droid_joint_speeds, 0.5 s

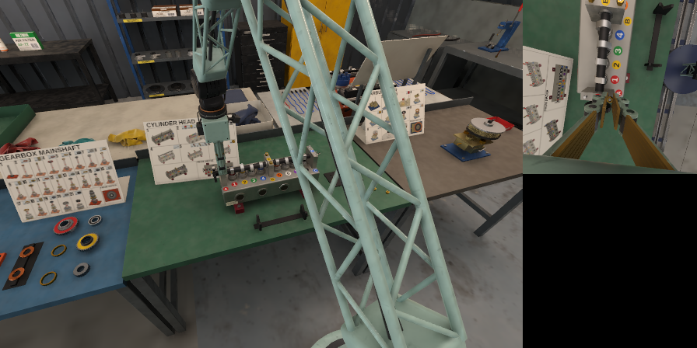R joints -11 37 106 0 37 -76, 760 148 1013, 0 0 -100, -100 3 0, 12. Torso joints 186. Base. Head -16 43. Camera 60 187 1621, 70 -20 -68, -28 -96 0

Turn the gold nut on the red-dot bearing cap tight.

[0.00, 0.00, 0.00, -0.01, 0.00, 1.53, 1.00, 0.000, 0.000, 0.000, 0.000, 0.00, 0.00]
